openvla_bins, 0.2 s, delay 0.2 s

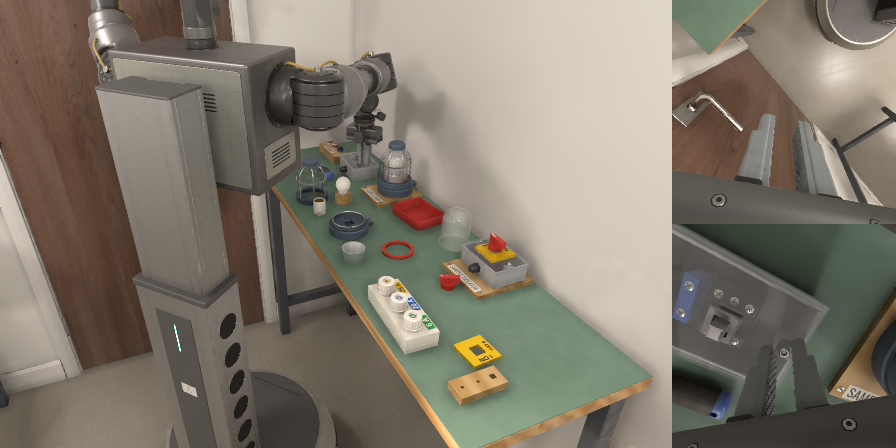R 94 -211 1700, 2 87 50, 86 24 -45, 15. L -385 -533 1503, 2 87 50, -50 44 -74, 17. Base. Camera 1585, -2 -87 -50

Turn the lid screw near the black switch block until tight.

128 128 128 127 51 83 34 128 128 128 128 128 128 40 128 128 128
